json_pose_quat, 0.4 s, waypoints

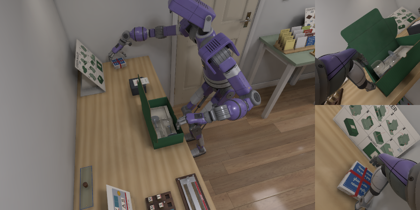R 595 -527 869, 2 -12 -99, 98 20 -1, 96, tips 16 -24 116, 21 118 116, 4 118 118, -12 119 114. L 336 411 944, 39 -13 -91, -86 28 -42, 65, tips 15 -7 124, 21 -87 125, 4 -87 126, -13 -88 122. Base. Camera 651 1043 1820, -17 -68 -71, -96 27 -2
{"right": {"position": [0.595, -0.527, 0.869], "rotation": [0.046, 0.633, 0.772, -0.043], "gripper": 0.096, "thumb": [0.016, -0.024, 0.116], "index": [0.021, 0.118, 0.116], "middle": [0.004, 0.118, 0.118], "ring": [-0.012, 0.119, 0.114]}, "left": {"position": [0.336, 0.411, 0.944], "rotation": [0.124, -0.574, 0.791, -0.173], "gripper": 0.065, "thumb": [0.015, -0.007, 0.124], "index": [0.021, -0.087, 0.125], "middle": [0.004, -0.087, 0.126], "ring": [-0.013, -0.088, 0.122]}, "base": [0.000, 0.000, 0.000]}

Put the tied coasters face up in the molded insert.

{"right": {"position": [0.595, -0.527, 0.830], "rotation": [0.045, 0.633, 0.772, -0.042], "thumb": [0.015, -0.023, 0.117], "index": [0.021, 0.118, 0.117], "middle": [0.004, 0.117, 0.119], "ring": [-0.012, 0.118, 0.115]}, "left": {"thumb": [0.015, -0.007, 0.125], "ring": [-0.012, -0.088, 0.122]}}
